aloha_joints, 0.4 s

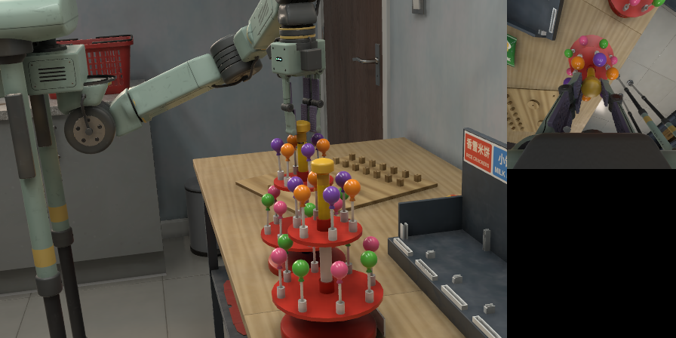R joints 2 109 69 75 75 114 162, 627 -361 280, -1 0 -100, -92 -40 1, 31. Torso joints 620. Base. Camera 358 -1520 544, 14 95 -28, 98 -17 -6
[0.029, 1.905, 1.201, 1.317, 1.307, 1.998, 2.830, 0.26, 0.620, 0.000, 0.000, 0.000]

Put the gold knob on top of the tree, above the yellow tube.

[0.028, 1.903, 1.200, 1.320, 1.308, 1.997, 2.831, 0.36, 0.620, 0.000, 0.000, 0.000]
